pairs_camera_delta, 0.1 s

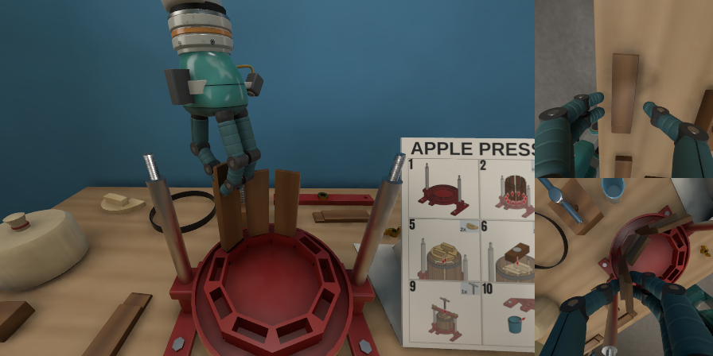R -59 2 266, 4 90 44, 80 23 -55, 7, tips 0 -11 144, 12 13 146, -12 13 146. L -474 269 133, 0 88 47, 0 -47 88, 53, tips 0 36 146, 12 -35 146, -12 -35 146. Base. Head 0 28. Camera 345, 0 -88 -47

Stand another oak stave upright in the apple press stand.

R: position x=+1 y=+6 z=+3 grip=-7 thumb thumb_x=+0 thumb_y=+29 thumb_z=-18 index index_x=+0 index_y=-24 index_z=-12 middle middle_x=+0 middle_y=-24 middle_z=-12 | L: position x=+0 y=+18 z=+9 rotation rx=+0.0 ry=+0.2 rz=+0.7 grip=+1 thumb thumb_x=+0 thumb_y=+0 thumb_z=+0 index index_x=+0 index_y=+0 index_z=+0 middle middle_x=+0 middle_y=+0 middle_z=+0 | base forward=+0 left=+0 turn_left=+0.0
